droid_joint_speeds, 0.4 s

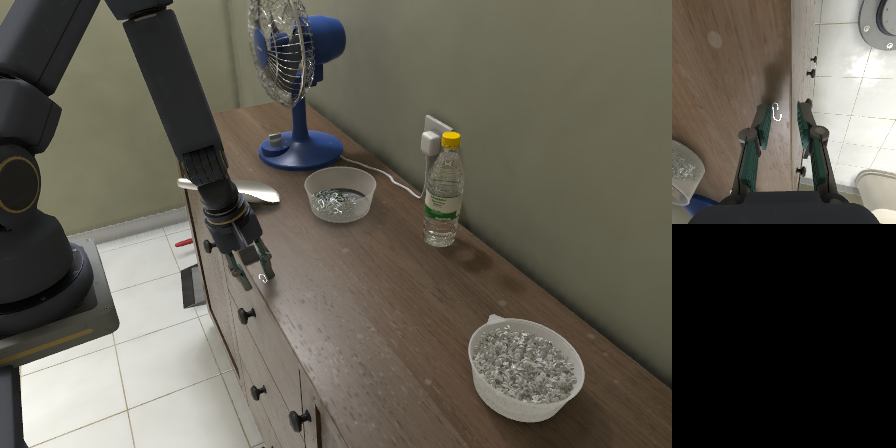R joints -49 51 -27 137 -40 -20 -14, 401 106 14, 23 0 -97, -97 5 -23, 30. Camera 200 -531 562, 40 72 -56, 87 -50 -1

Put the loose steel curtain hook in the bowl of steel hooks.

[-0.31, 0.22, -0.13, 0.15, 0.63, -0.37, -0.32, 0.69]
